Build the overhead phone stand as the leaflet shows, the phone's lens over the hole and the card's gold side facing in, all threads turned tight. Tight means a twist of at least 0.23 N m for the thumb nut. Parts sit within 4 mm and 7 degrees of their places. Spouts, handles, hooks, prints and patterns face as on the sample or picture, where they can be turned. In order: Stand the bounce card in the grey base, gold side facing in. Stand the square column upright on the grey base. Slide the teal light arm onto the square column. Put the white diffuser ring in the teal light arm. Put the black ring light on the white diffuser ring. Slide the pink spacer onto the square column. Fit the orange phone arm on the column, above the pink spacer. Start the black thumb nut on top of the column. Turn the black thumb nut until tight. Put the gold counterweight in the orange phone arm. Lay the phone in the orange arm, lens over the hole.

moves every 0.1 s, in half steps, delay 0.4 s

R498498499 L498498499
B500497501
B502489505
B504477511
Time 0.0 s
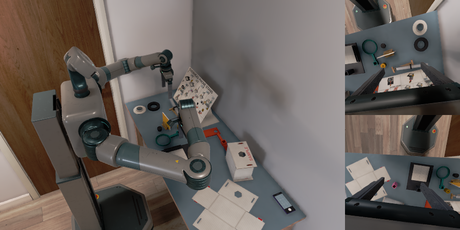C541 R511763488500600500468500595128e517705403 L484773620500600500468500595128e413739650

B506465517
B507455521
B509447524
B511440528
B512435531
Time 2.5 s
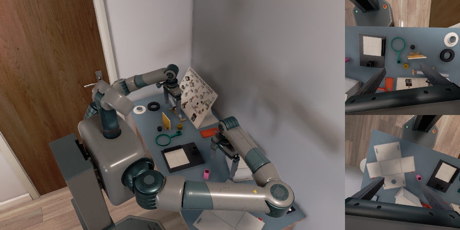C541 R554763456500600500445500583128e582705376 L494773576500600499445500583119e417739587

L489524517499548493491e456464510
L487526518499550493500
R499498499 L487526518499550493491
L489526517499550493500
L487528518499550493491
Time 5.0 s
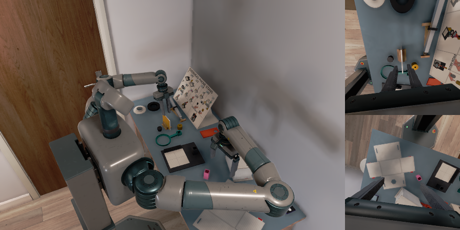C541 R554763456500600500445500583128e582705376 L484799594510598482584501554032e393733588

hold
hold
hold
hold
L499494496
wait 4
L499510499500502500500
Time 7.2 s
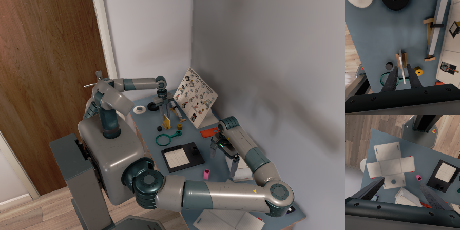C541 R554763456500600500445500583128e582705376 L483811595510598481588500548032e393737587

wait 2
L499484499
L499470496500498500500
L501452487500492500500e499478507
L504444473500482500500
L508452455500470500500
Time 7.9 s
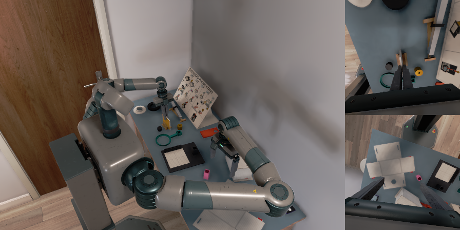C541 R554763456500600500445500583128e582705376 L483811595510598481588500548004e393737587

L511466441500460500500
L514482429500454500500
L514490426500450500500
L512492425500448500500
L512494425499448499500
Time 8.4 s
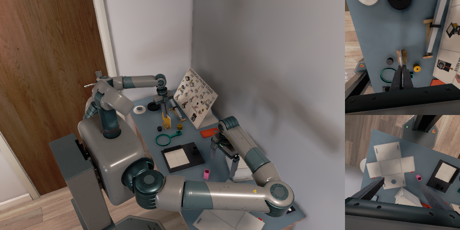C541 R554763456500600500445500583128e582705376 L483804592511598483584500555005e392734588

L512494425497448500500
L514496424497448500500
L515494425499448501500
L515494425500448500500
L514496426500450500500
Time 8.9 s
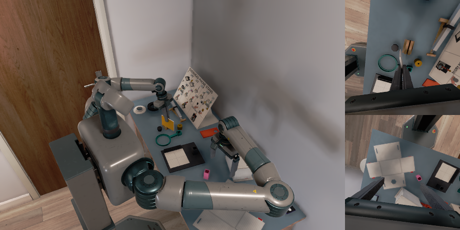C541 R554763456500600500445500583128e582705376 L486802578516598488561500579004e390734587

L511496426499450499500
L511496426499448499500
L511496426499448499500
L511498426500448500500
L511500426499448501500
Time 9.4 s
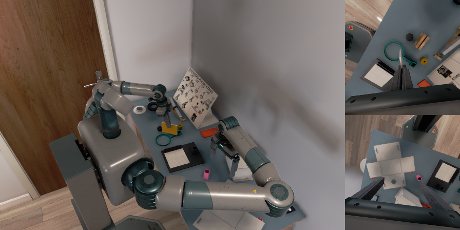C541 R554763456500600500445500583128e582705376 L489801564519598494531500595004e393738586

L511504426499448501500
L511508429500450500500
L508514441500458500500
L507516456500470500500
L503512475500482500500
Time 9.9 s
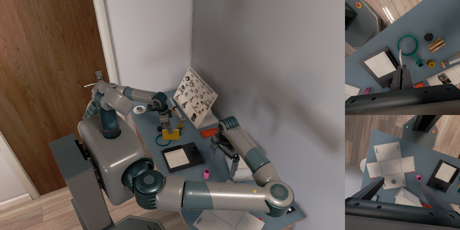C541 R554763456500600500445500583128e582705376 L491801550521598501496500600004e400746585

hold
hold
hold
hold
hold
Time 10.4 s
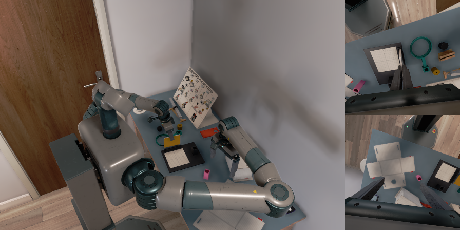C541 R554763456500600500444500583128e582705376 L493804540520598506470500595004e410754581

hold
L499500499
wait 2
L500508500501498499500
L501516499501496499500
L501524499
L501528499
L500528500
L500526500
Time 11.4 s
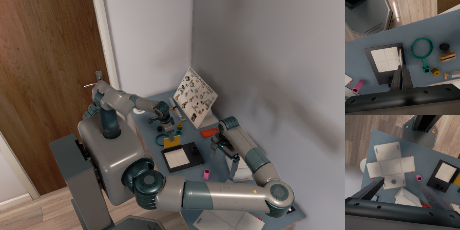C541 R554763456500600500445500583128e582705376 L493804539520598506469500595004e410755581

L499520499
hold
hold
hold
L497502500500500500521
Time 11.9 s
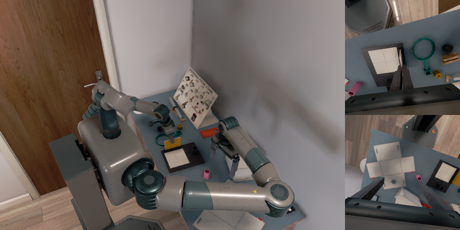C541 R554763456500600500445500583128e582705376 L494810540520598507467500594004e409758579

hold
hold
L499498499
L499494499
L499484499
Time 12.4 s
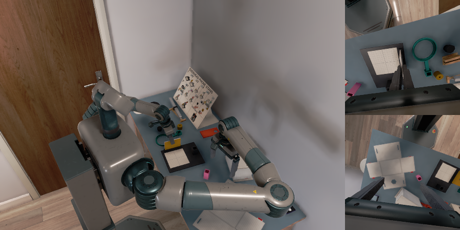C541 R554763456500600500445500583128e582705376 L494811539520598507467500594022e409758579

L499468499
L499442501500502500500
L499424507501504501500
L500434531506516508500
L503460557507526516503
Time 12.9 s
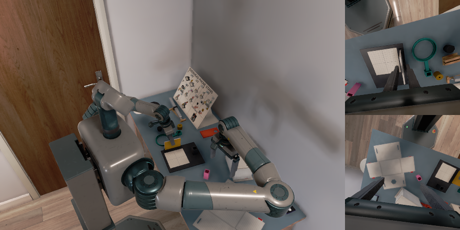C541 R554763456500600500444500583128e582705376 L493810539520598507467500594025e409758579

L503486579510536521500
L503502588510540524500
L502508592511542525500
L502510595511544525503
L502510595513544524500
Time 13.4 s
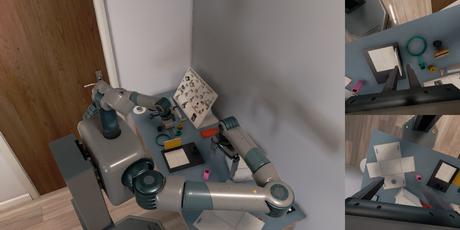C541 R554763456500600500445500583128e582705376 L494800545516598508476496597028e412752582

L503512593513544524500
L503512593513542524500
L505512595514542525504e530476507
L504512596514542525500e530474507
L505510595514544525500
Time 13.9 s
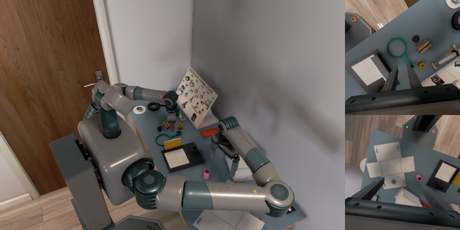C541 R554763456500600500444500583128e582705376 L495802563502599512506488599031e414745585

L505510595513544524500
L505510595513544524504
L506510596513544524500
L506510596513542524500
L506508596513542524500
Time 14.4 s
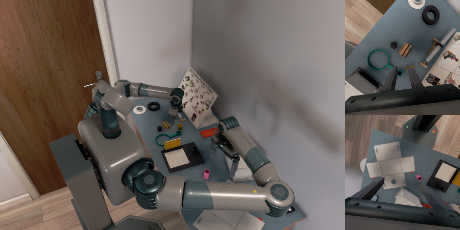C541 R554763456500600500444500583128e582705376 L496805582490597521536484592035e419740586

L506508596513542524500
L508508595513544524500
L508510595513544524503
L508510598513544524500
L509514596513544524500
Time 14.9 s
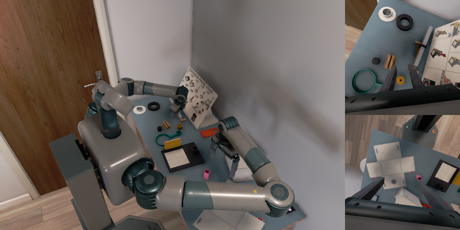C541 R554763456500600500444500583128e582705376 L497807601482593533564486576039e424737587

L508516595514544523500
L508520589514540523500
L506522571511532517500
L505522549507524513500
L503516525
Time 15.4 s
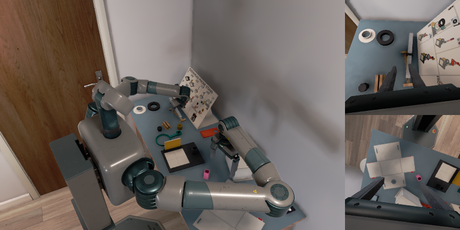C541 R554763456500600500444500583128e582705376 L499810620479586545585493553042e429735586

hold
L500502503
hold
hold
hold
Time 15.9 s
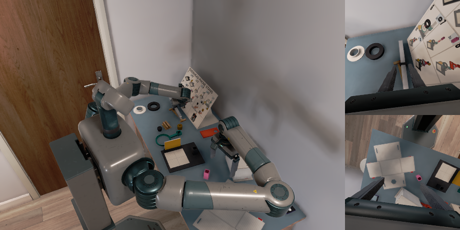C541 R554763456500600500444500583128e582705376 L500814631479582554593500536042e432736586

L501508496
L503520494
L503538494
L503550494501502501500
L501550496
L500544497
L500528497
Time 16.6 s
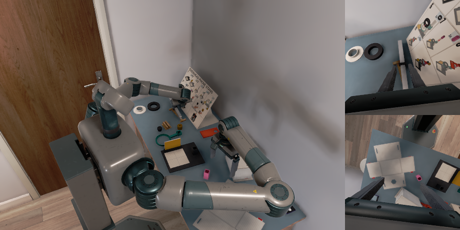C541 R554763456500600500445500583128e582705376 L501816632479581554593500536042e433737585

hold
L499502499
L499498499501500499468e508496500
hold
hold
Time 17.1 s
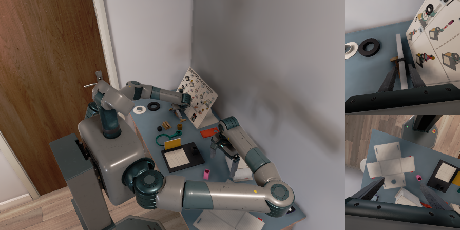C541 R554763456500600500445500583128e582705376 L501825631479581555594500535042e435741583

hold
hold
hold
hold
hold
